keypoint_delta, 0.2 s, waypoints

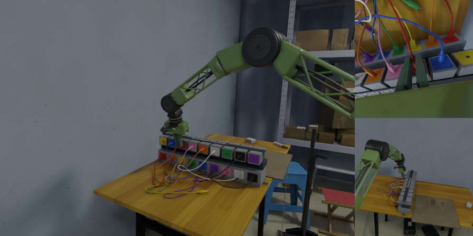R 15 352 1124, 14 97 21, -84 0 54, 10. Base. Camera 472, 0 18 98, 100 -1 0

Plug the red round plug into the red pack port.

R507500508491500508507500497 B500500500
